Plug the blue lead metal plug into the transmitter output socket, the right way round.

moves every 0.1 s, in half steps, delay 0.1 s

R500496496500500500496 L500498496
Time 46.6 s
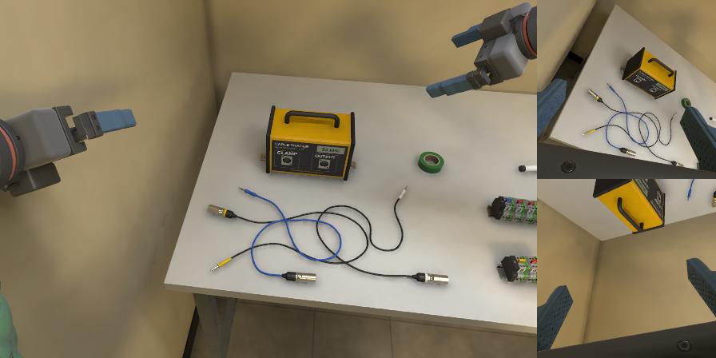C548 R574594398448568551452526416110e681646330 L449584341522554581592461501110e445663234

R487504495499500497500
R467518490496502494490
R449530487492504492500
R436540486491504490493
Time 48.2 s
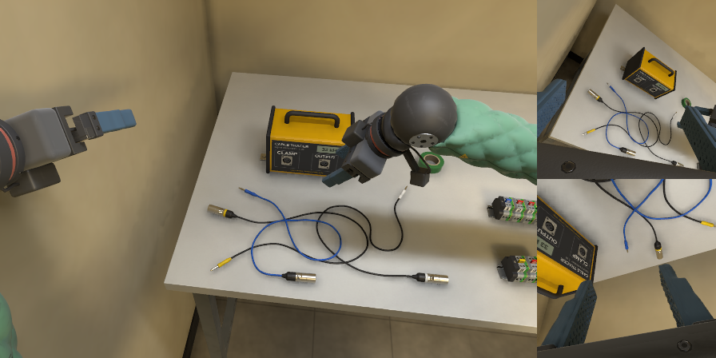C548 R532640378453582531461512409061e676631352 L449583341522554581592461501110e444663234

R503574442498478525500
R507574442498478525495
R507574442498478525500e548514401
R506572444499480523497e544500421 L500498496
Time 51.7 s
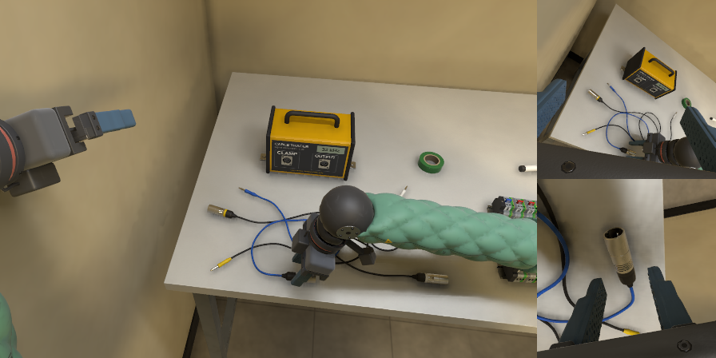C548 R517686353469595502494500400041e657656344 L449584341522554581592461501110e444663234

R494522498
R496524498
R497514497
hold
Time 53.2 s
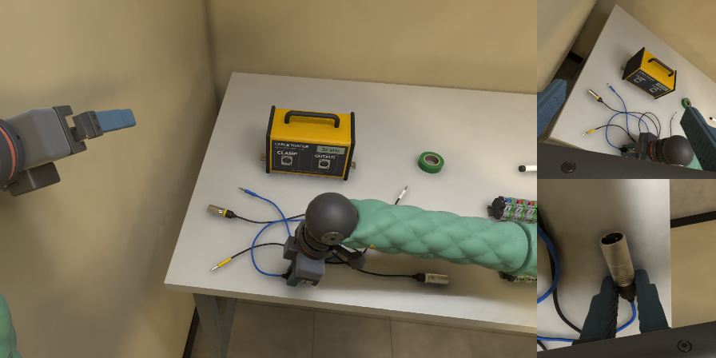C548 R515692353474597502495500400018e654658344 L449584341523554581592461500110e444662234

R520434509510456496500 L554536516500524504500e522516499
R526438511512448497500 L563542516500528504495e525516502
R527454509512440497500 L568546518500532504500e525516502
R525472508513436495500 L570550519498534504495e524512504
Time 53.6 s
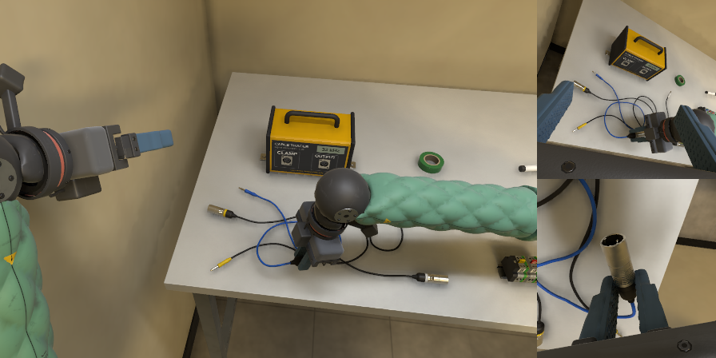C548 R520679356476597502531509405018e657645356 L461593345536555575592464482097e449666233

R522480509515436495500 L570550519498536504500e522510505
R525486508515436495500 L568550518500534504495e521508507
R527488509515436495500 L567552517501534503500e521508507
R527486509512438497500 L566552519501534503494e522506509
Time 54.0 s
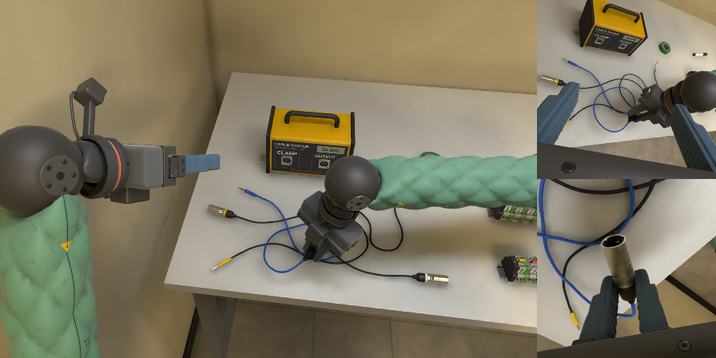C548 R525676358479598502572516433018e662630365 L477605351553557563585467459087e454669234

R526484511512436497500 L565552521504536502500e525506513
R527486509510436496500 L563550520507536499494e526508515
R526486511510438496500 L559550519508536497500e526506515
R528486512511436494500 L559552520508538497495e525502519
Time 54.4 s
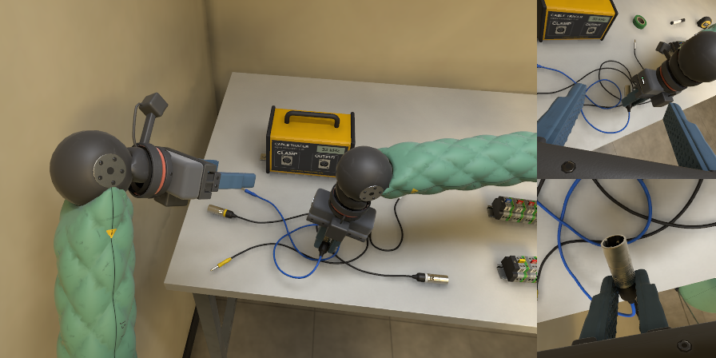C548 R531673361482598501596518477018e666615371 L492617356568555548570469436075e459671235

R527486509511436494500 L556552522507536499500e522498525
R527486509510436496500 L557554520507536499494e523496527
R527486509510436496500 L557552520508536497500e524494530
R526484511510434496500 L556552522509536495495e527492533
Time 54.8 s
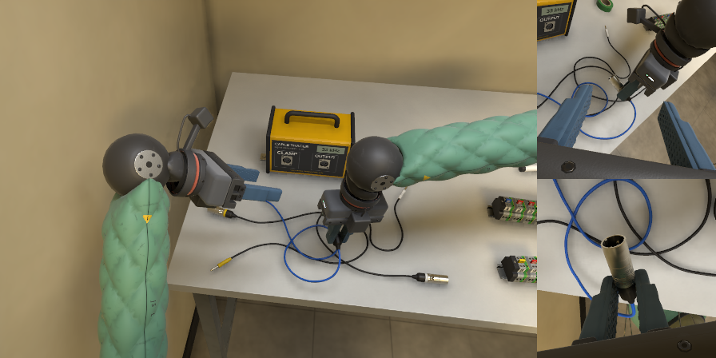C548 R537671364485599501595514526018e669602375 L504630361580551530549472417064e465672239

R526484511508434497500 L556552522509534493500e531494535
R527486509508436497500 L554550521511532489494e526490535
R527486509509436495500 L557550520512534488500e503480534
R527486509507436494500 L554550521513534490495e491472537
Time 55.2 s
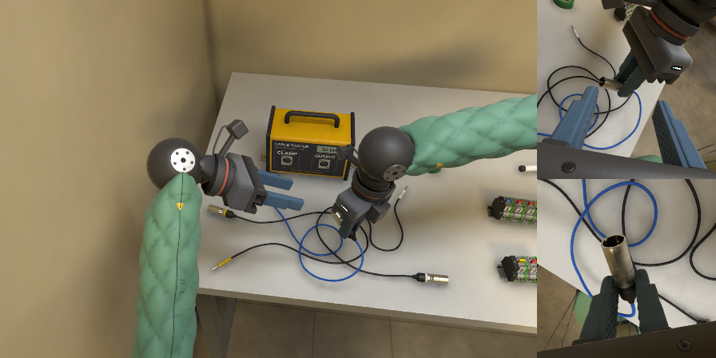C548 R543668367487599501571509570018e672589377 L517642367589544511523476406053e471671245

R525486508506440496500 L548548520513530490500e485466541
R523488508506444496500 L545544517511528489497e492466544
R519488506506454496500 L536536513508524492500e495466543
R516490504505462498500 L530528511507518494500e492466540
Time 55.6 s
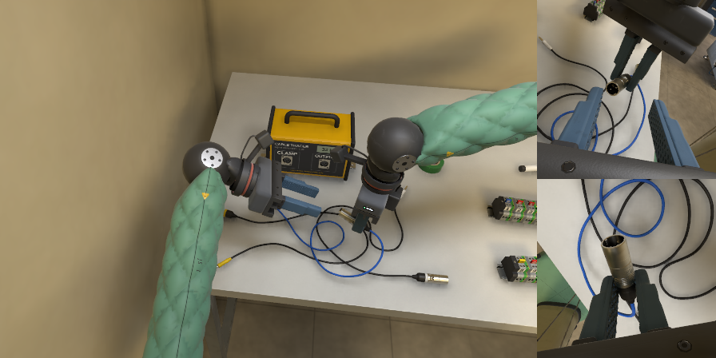C548 R548666369490600501534503594018e674579377 L528653371593536493499484401045e468665252

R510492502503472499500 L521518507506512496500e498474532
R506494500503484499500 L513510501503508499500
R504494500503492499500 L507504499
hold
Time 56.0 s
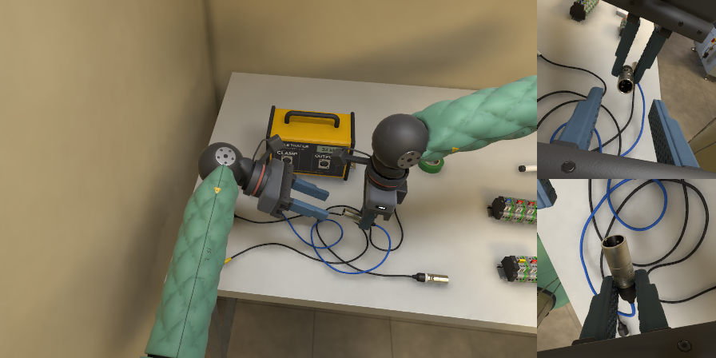C548 R550665370491600501516500599018e675574377 L532657373593535486490487401045e468661256

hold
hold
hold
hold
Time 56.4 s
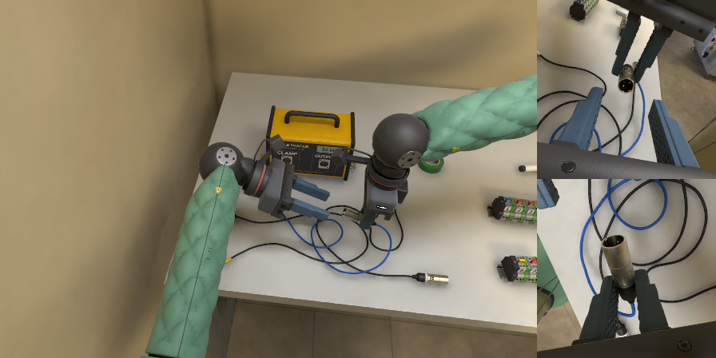C548 R550665371491600502516500599018e675574377 L532658373593535486490487401045e468661257

L500494496
hold
hold
hold
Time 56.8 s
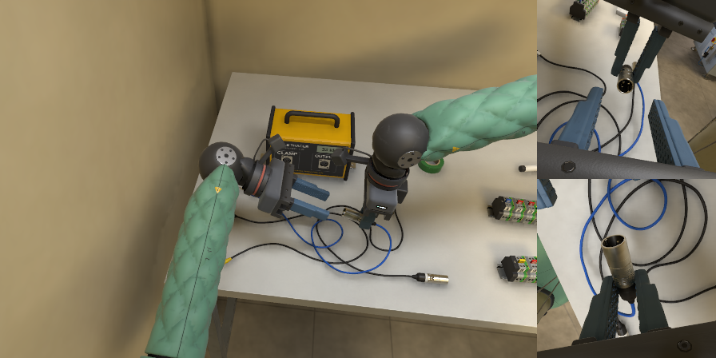C548 R550665371491600502516500599018e675574377 L532657373593535486490487401045e468661257

L522502494500502500494
L543510492501504503492
L543510492
L531508494499502502500
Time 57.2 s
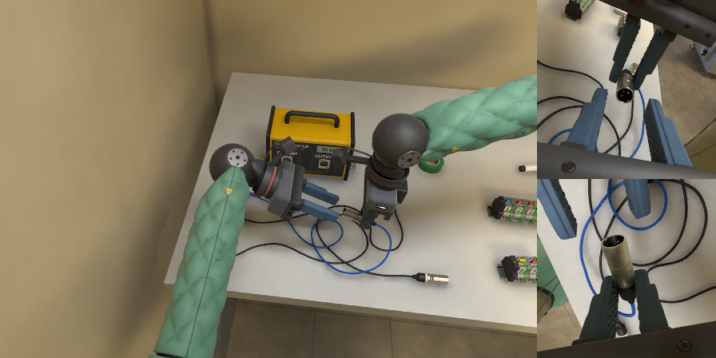C548 R550665371491600502516500599018e675574377 L538659372592536484488487402037e470662257

L529508493
L526508494
L515502495
L504498495
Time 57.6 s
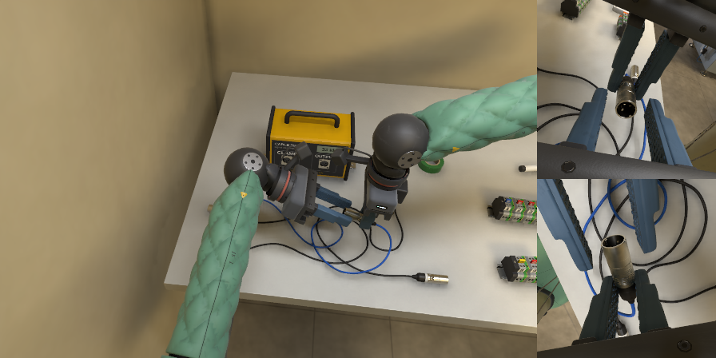C548 R550665371491600502516500599018e675574377 L543661372592536483488486402037e473663257

L500496496
R500498496 L500496496500500500463
hold
L501496498
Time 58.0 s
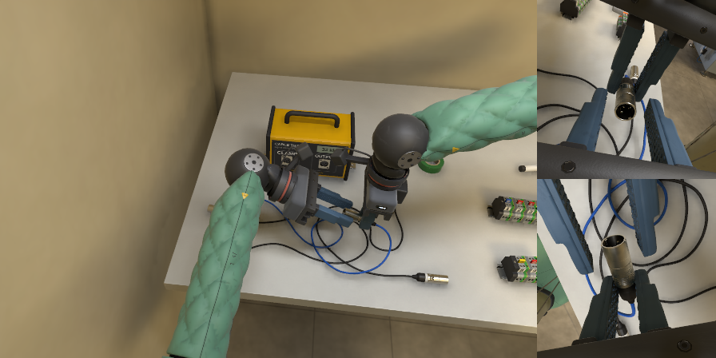C548 R550665370491600502516500599018e675574377 L543661371592536483488486402037e472663257

hold
hold
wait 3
R501496498500500500515
hold
